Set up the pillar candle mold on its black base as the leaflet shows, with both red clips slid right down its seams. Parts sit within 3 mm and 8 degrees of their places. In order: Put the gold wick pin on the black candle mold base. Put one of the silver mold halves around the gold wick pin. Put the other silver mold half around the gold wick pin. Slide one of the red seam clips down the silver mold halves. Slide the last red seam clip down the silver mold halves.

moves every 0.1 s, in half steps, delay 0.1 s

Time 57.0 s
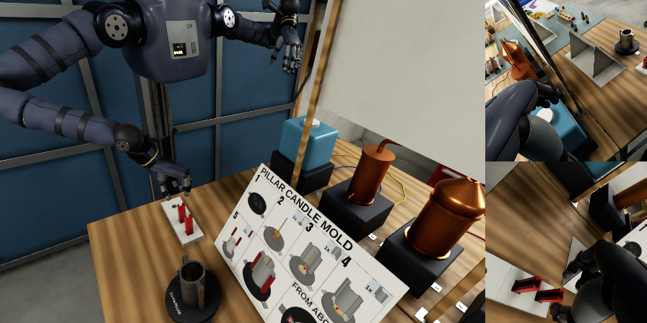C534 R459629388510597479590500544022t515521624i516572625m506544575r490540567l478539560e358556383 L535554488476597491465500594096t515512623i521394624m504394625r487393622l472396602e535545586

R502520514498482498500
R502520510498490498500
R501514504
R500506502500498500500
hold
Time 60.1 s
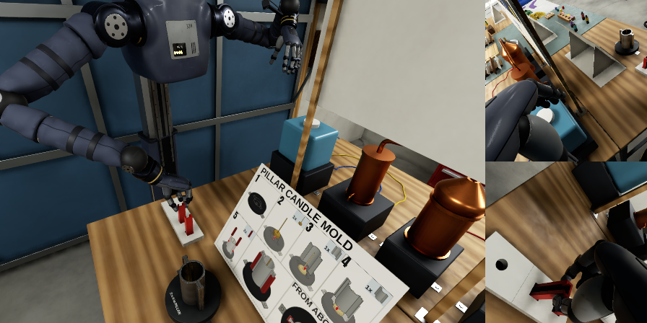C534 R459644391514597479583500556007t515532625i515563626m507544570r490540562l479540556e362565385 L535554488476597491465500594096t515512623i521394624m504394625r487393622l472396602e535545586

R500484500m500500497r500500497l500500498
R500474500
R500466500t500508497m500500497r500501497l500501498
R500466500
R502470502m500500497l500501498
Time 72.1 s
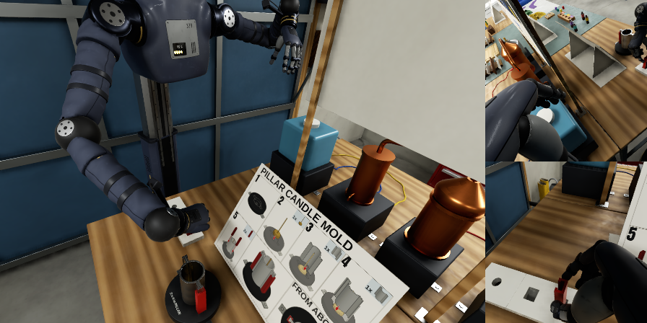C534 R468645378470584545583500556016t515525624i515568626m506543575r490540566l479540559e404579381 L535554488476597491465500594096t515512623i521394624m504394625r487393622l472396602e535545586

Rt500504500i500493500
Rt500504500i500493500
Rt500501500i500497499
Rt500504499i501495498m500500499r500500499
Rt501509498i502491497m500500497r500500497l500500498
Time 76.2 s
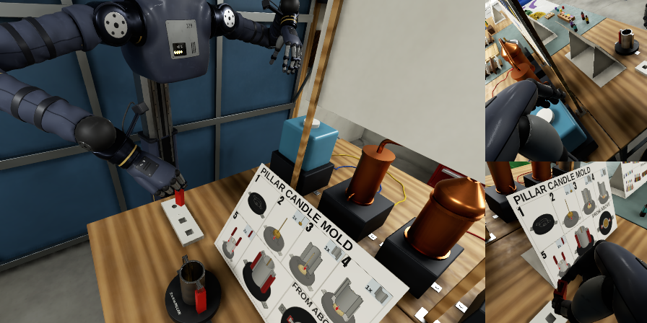C534 R464605372526585547583504445009t515529624i516560625m507545562r490543556l478542551e357539378 L535554488476597491465500594096t515512623i521394624m504394625r487393622l472396602e535545586

R489482484502538502500
R491484481502538502500
R491486481502536502500
R490486479500536500500
R492488475500538500500
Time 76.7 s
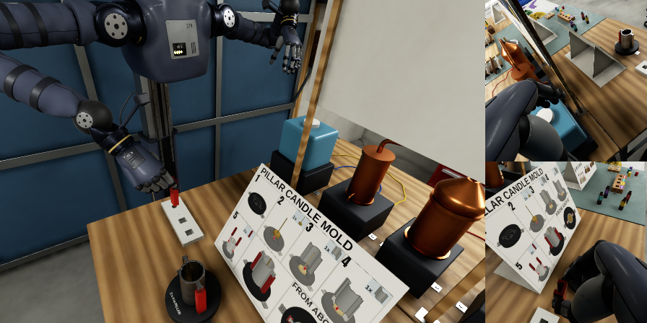C534 R461600366541585535557506418009t515529624i516560625m507545562r490543556l478542551e355523378 L535554488476597491465500594096t515512623i521394624m504394625r487393622l472396602e535545586

R493490475502538500500
R495494474502538502500
R497498474500538502500
R500500476500538500500
R500500476502538500500
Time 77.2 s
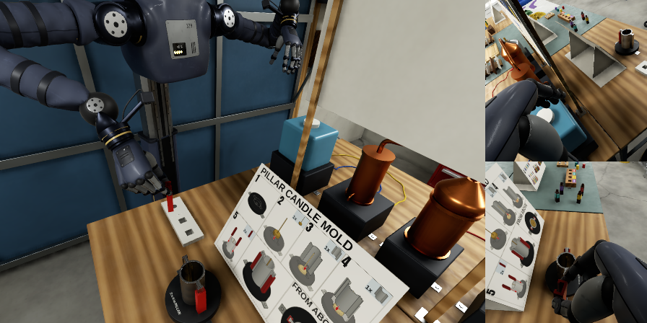C534 R460598359549585521528507404009t515529624i516560625m507545562r490543556l478542551e355525378 L535554488476597491465500594096t515512623i521394624m504394625r487393622l472396602e535545586

R502502475502536502500
R506504477502536502500
R508506476500538502500
R510506478500538500500
R513506479500536500500
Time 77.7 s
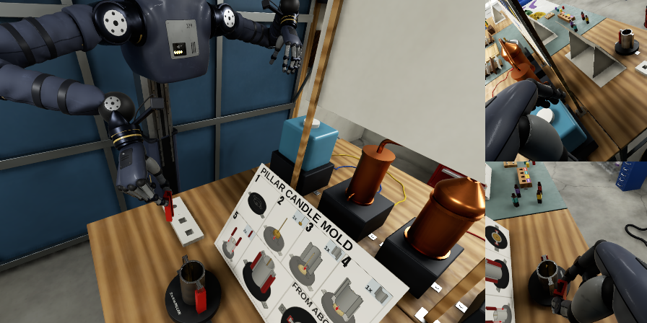C534 R462599351553584502489509401009t515529624i516560625m507545562r490543556l478542551e359543377 L535554488476597491465500594096t515512623i521394624m504394625r487393622l472396602e535545586

R513506479502536502500
R515508481502536502500
R517510483500536500500
R517512483500538500500e557560500
R518512485500538500500
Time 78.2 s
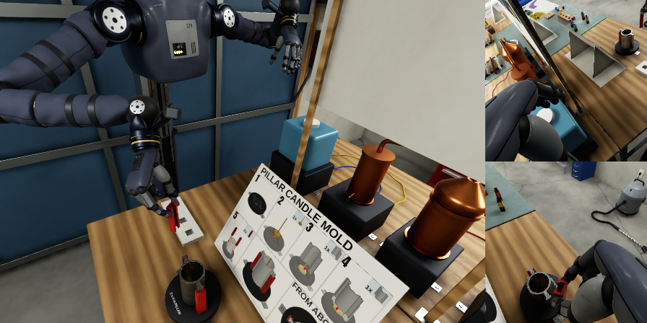C534 R466602345551585485456510411009t515529624i516560625m507545562r490543556l478542551e372562378 L535554488476597491465500594096t515512623i521394624m504394625r487393622l472396602e535545586

R518514487500536500500
R518516489502536500500
R518518489502538500500
R517520491500536500500
R513522494500534500500
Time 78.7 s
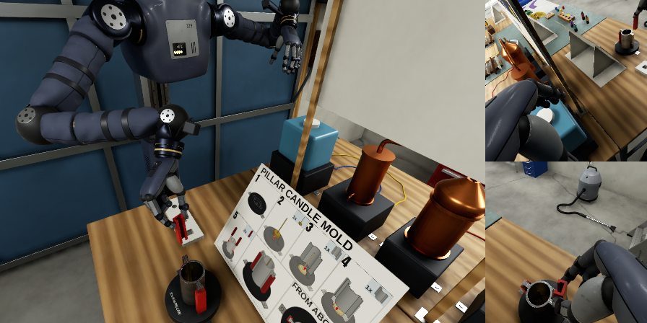C534 R470606341543585469428512431009t515529624i516560625m507545562r490543556l478542551e389575380 L535554488476597491465500594096t515512623i521394624m504394625r487393622l472396602e535545586

R509522496500528500500
R508522499500522500500
R504520499500514500500
R502518500500508500500
R500510498t501510498i501492498e502498498
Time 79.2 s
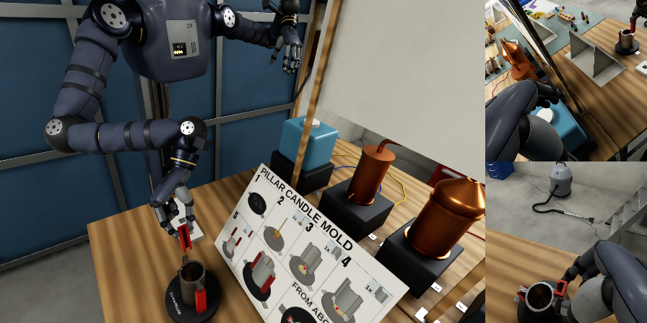C534 R472612340537585462417512445009t515529624i516560625m507545562r490543556l478542551e397580382 L535554488476597491465500594096t515512623i521394624m504394625r487393622l472396602e535545586

hold
hold
hold
R500502502498500502500
R498504502494498503500
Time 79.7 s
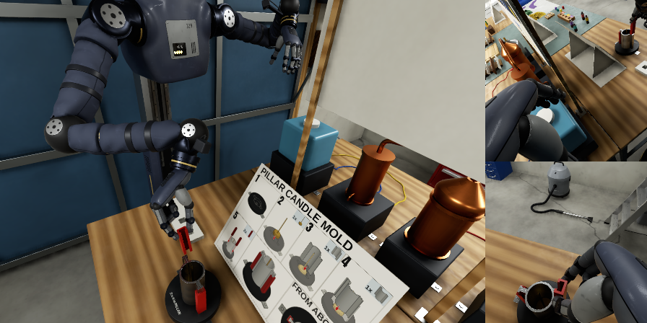C534 R472612340537585462417512446008t515530624i515561626m507545562r490543556l478542551e397579382 L535554488476597491465500594096t515512623i521394624m504394625r487393622l472396602e535545586

R498506502491498506500
R498508502489498508500
R500508502491500508500
R500504500495500505500
R500502500
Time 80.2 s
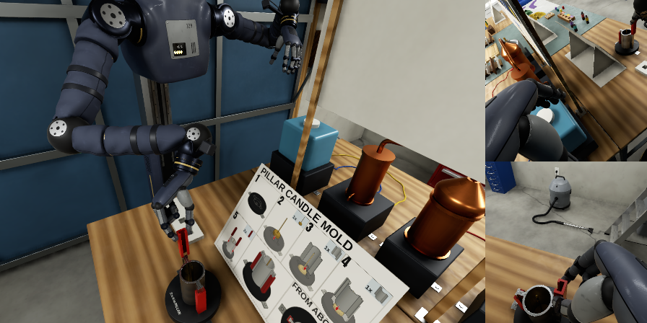C534 R472614340532584456417502444008t515530624i515561626m507545562r490543556l478542551e399580383 L535554488476597491465500594096t515512623i521394624m504394625r487393622l472396602e535545586

hold
hold
R500502500498500500500
R500504500
R500506500498500500500
R500504500
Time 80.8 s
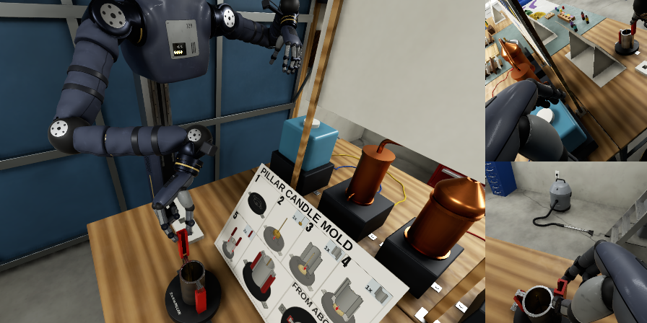C534 R472615340532583455417501444008t515530624i515561626m507545562r490543556l478542551e398581383 L535554488476597491465500594096t515512623i521394624m504394625r487393622l472396602e535545586

R500504500498500500500
R500504500
R502504500
R502504500
hold
